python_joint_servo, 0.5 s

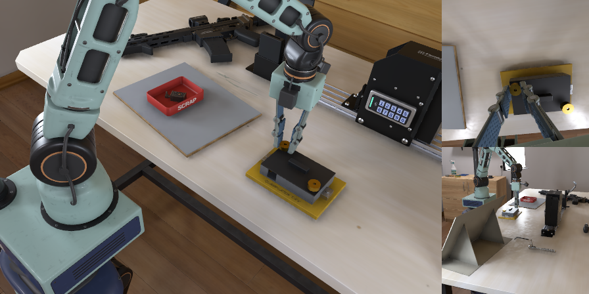R joints 34 20 7 105 -2 55 146, 439 -212 72, 0 1 -100, 15 -99 -1, 24. Torso joints 382. Base. Camera -205 -543 697, 57 46 -68, 65 -76 4
arm.servo_j([0.585, 0.350, 0.122, 1.832, -0.040, 0.963, 2.541])
arm.gripper.move(0.024)
torso.move(0.382)
base.move(0.000, 0.000, 0.000)

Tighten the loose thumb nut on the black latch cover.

arm.servo_j([0.614, 0.355, 0.157, 1.831, -0.057, 0.963, 2.348])
arm.gripper.move(0.036)
